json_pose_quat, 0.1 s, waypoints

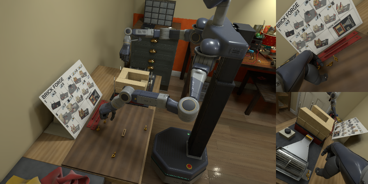R 592 -188 131, -6 0 -100, 0 100 0, 29, tips 15 17 124, 15 77 126, 6 44 74, -10 41 66, -21 39 60. L 550 412 71, -1 -1 -100, -100 -5 1, 15, tips 15 -24 124, 15 -65 126, 6 -43 74, -10 -41 66, -21 -39 60. Base. Camera 282 1131 832, 12 -80 -59, -98 -20 8
{"right": {"position": [0.592, -0.188, 0.131], "rotation": [0.028, -0.001, -1.000, -0.001], "gripper": 0.029, "thumb": [0.015, 0.017, 0.124], "index": [0.015, 0.077, 0.126], "middle": [0.006, 0.044, 0.074], "ring": [-0.010, 0.041, 0.066], "little": [-0.021, 0.039, 0.060]}, "left": {"position": [0.550, 0.412, 0.071], "rotation": [0.007, 0.724, -0.689, 0.000], "gripper": 0.015, "thumb": [0.015, -0.024, 0.124], "index": [0.015, -0.065, 0.126], "middle": [0.006, -0.043, 0.074], "ring": [-0.010, -0.041, 0.066], "little": [-0.021, -0.039, 0.060]}, "base": [0.000, 0.000, 0.000]}

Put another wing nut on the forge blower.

{"right": {"position": [0.591, -0.187, 0.130], "rotation": [0.026, 0.000, -1.000, -0.001], "gripper": 0.027, "thumb": [0.014, 0.017, 0.124], "middle": [0.006, 0.044, 0.073], "little": [-0.021, 0.039, 0.059]}, "left": {"position": [0.565, 0.406, 0.061], "rotation": [0.001, 0.747, -0.665, 0.000], "gripper": 0.009, "thumb": [0.015, -0.028, 0.124], "index": [0.016, -0.060, 0.125], "middle": [0.006, -0.044, 0.074], "little": [-0.021, -0.039, 0.059]}, "base": [0.000, 0.000, 0.001]}
